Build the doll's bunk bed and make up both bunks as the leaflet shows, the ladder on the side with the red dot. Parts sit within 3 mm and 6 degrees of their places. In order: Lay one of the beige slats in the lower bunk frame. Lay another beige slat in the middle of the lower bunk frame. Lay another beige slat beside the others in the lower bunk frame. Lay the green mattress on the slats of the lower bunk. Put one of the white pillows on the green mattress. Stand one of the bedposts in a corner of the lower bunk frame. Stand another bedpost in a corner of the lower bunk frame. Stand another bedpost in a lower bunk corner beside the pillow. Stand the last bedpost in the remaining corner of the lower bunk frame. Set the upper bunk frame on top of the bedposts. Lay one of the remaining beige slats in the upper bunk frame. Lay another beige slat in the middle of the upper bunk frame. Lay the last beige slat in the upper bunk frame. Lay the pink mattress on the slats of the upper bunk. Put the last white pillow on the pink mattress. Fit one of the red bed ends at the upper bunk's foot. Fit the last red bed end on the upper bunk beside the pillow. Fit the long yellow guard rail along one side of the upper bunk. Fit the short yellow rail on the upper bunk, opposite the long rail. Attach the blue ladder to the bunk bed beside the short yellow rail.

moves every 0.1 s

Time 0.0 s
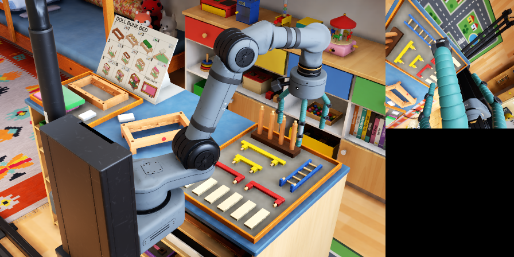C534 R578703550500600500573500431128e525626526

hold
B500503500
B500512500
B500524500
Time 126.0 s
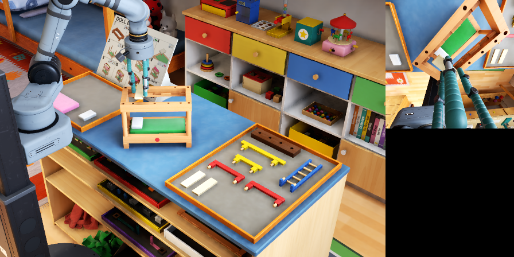C534 R451720645500600499600500501043e396626635

R494508509501497500500
R497504504
hold
R499500501
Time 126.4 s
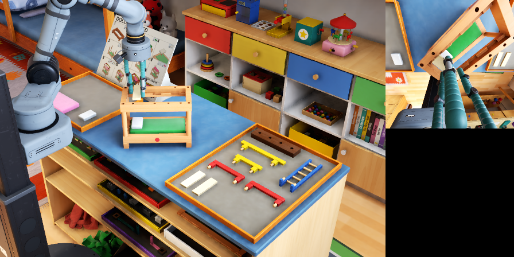C534 R449722647500600500600500504043e395626636

hold
R500500500
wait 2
R501501500
R501502499
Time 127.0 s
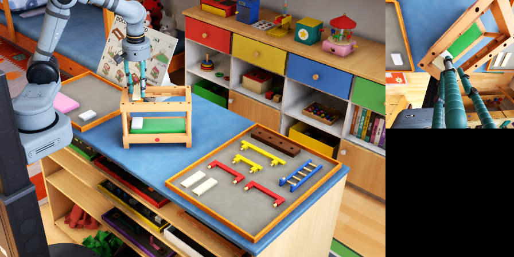C534 R449722647500600500600500504043e395626636

R501503499499499500500
R500504499
R500504500500500500500
R500505500
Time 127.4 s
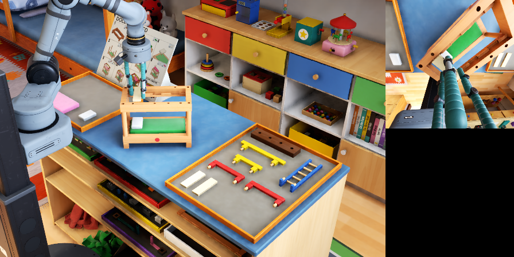C534 R449724647500600499600500504043e396626636

R500505500
R500505500
R500505500
R500505500
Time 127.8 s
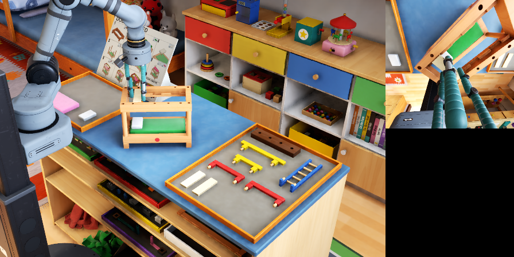C534 R449726647500600499600500504043e397627636

R500505500
R500506500
R500506500
R500505500
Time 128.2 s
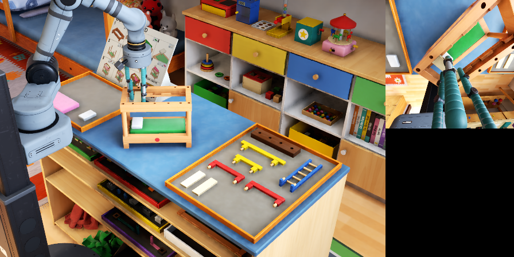C534 R449729647500600499600500504043e398627636

R500503500
hold
hold
R500500500500500500510
R500500500500500500509
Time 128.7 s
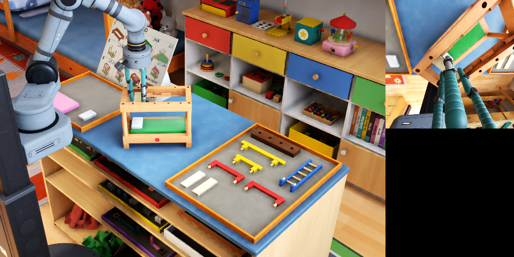C534 R449729647500600499600500504043e398627636

hold
hold
hold
hold
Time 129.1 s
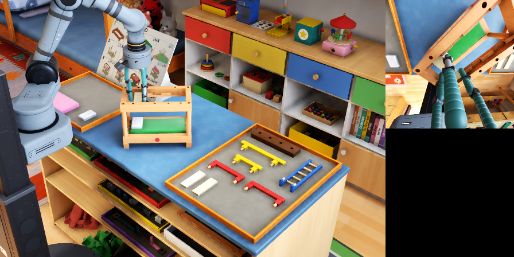C534 R449729647500600499600500504052e398627636

R500488500
R501477499500500500504
R509476488500503500500
R519482476500507501500
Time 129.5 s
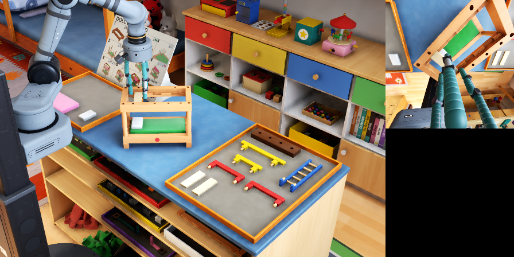C534 R452721644501600499600499501056e397626635

R529491465500510501500
R534498458500513500500
R534502456500513500500
R534503456500513500500
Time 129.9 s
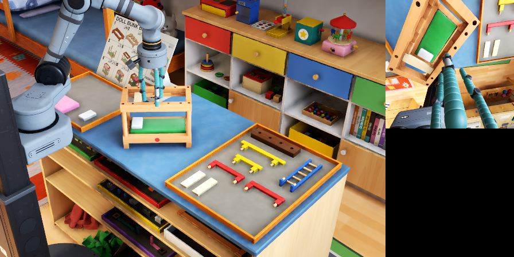C534 R466720626499600500598501483056e408627629

R534510457500513500500
R533517459500512499500
R531524462500511499500e532518481
R529529463500511499500
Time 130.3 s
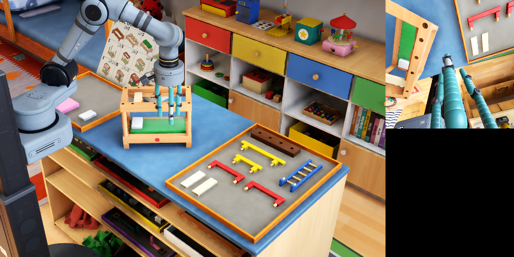C534 R480728608499600500594501465056e424633620

R528532464499511499500
R528532464499510499500
R529532465500510499500
R529532465500511498500
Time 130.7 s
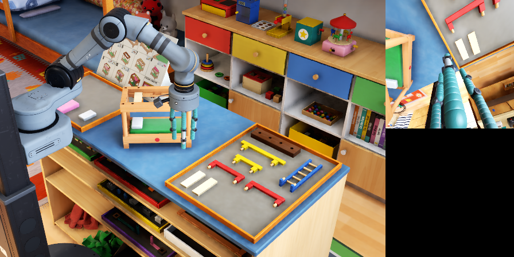C534 R492742593498600500587501450056e440643610

R528532465500511498500
R528532465500510499500
R529532465500510499500
R528532466499510498500
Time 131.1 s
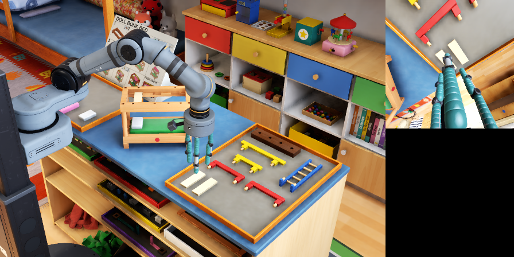C534 R504756577498600500578502437056e454656598

R523526472499508498500
R517518481500506498500e514524485
R510510490
R504504496
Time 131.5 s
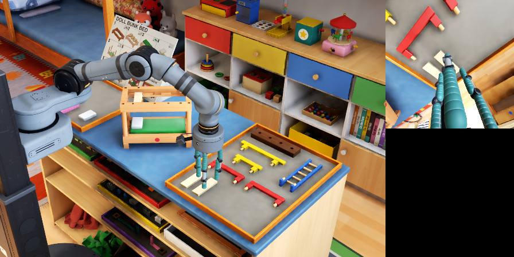C534 R510763570499600500573501432056e461666590

hold
hold
hold
R501511501499501500500
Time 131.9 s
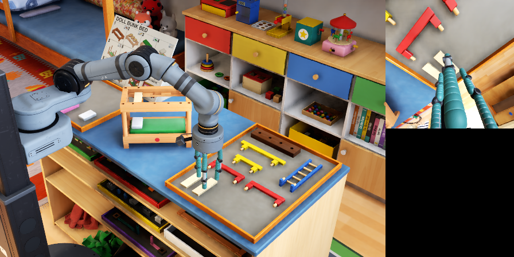C534 R511764569500600500573500431056e460666590

R501521501
R500520501
R500512500500500500500
R500506500
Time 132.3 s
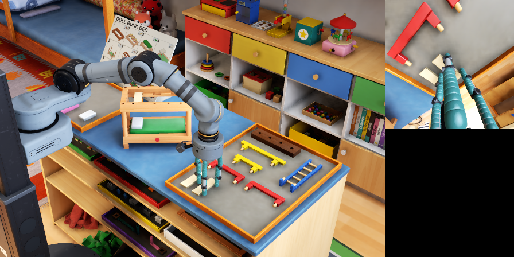C534 R510771570499600500572500431056e462671590

R500502500
hold
R500500500500500500477
R500500500
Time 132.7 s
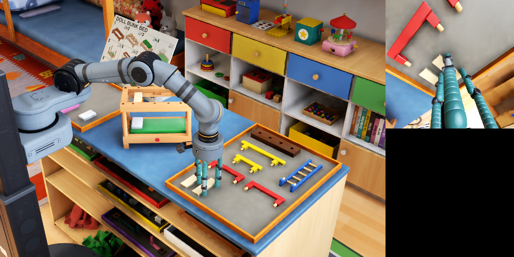C534 R511771570499600500572500431054e462671590

hold
hold
hold
hold
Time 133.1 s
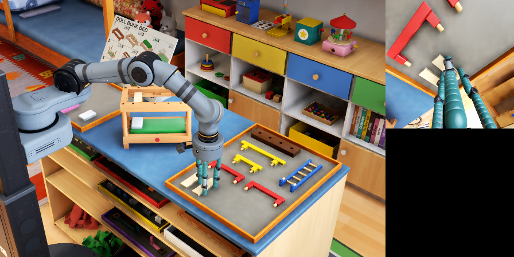C534 R511771570499600500572500431044e462671590

hold
hold
R500488500
R499475503500499500500
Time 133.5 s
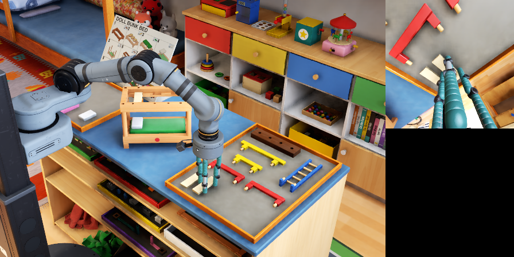C534 R511768570500600499572500431043e462670590

R492466513500496500500
R485463525500493501500
R482462532500491501500
R482462533500490501500
